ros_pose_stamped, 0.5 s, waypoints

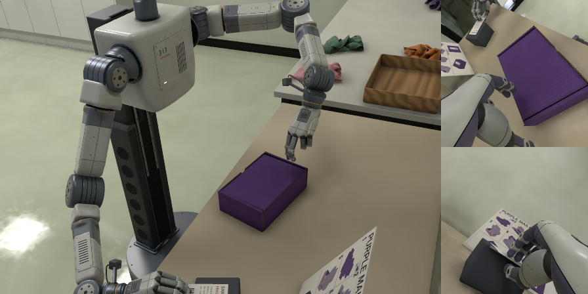R 504 -513 75, 76 42 -50, 43 25 87, 10, tips 15 34 124, 21 59 125, 4 60 125, -13 59 122, -27 60 110. L 539 67 157, 1 14 -99, 9 99 14, 85, tips 15 3 125, 24 -97 125, 7 -97 125, -10 -40 66, -22 -39 59. Base. Camera 984 -989 964, -47 67 -57, 84 54 -7
right_pose: {position: {x: 0.5041, y: -0.5132, z: 0.0747}, orientation: {x: 0.437, y: 0.747, z: 0.432, w: 0.253}}
right_gripper: {position: 0.0105}
right_thumb: {thumb_x: 0.0151, thumb_y: 0.0343, thumb_z: 0.1237}
right_index: {index_x: 0.0208, index_y: 0.0594, index_z: 0.1248}
right_middle: {middle_x: 0.0039, middle_y: 0.0601, middle_z: 0.1248}
right_ring: {ring_x: -0.0126, ring_y: 0.0594, ring_z: 0.1219}
right_little: {little_x: -0.0273, little_y: 0.0603, little_z: 0.1097}
left_pose: {position: {x: 0.5392, y: 0.0674, z: 0.1572}, orientation: {x: 0.045, y: 0.997, z: 0.068, w: 0.004}}
left_gripper: {position: 0.0848}
left_thumb: {thumb_x: 0.0152, thumb_y: 0.0029, thumb_z: 0.1246}
left_index: {index_x: 0.0238, index_y: -0.0969, index_z: 0.1253}
left_middle: {middle_x: 0.0067, middle_y: -0.0969, middle_z: 0.1253}
left_ring: {ring_x: -0.0101, ring_y: -0.0405, ring_z: 0.0660}
left_little: {little_x: -0.0215, little_y: -0.0394, little_z: 0.0595}
base: {forward: 0.0000, left: 0.0000, turn_left: 0.000}

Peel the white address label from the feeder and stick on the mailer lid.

right_pose: {position: {x: 0.5042, y: -0.5131, z: 0.0745}, orientation: {x: 0.437, y: 0.747, z: 0.432, w: 0.253}}
right_gripper: {position: 0.0045}
right_thumb: {thumb_x: 0.0151, thumb_y: 0.0407, thumb_z: 0.1246}
right_index: {index_x: 0.0208, index_y: 0.0598, index_z: 0.1251}
right_middle: {middle_x: 0.0039, middle_y: 0.0595, middle_z: 0.1257}
right_ring: {ring_x: -0.0128, ring_y: 0.0551, ring_z: 0.1214}
right_little: {little_x: -0.0272, little_y: 0.0528, little_z: 0.1095}
left_pose: {position: {x: 0.5396, y: 0.0677, z: 0.1572}, orientation: {x: 0.045, y: 0.997, z: 0.068, w: 0.004}}
left_gripper: {position: 0.0850}
left_thumb: {thumb_x: 0.0153, thumb_y: 0.0030, thumb_z: 0.1246}
left_middle: {middle_x: 0.0067, middle_y: -0.0971, middle_z: 0.1253}
left_ring: {ring_x: -0.0102, ring_y: -0.0405, ring_z: 0.0661}
left_little: {little_x: -0.0213, little_y: -0.0395, little_z: 0.0595}
base: {forward: 0.0000, left: 0.0002, turn_left: 0.000}
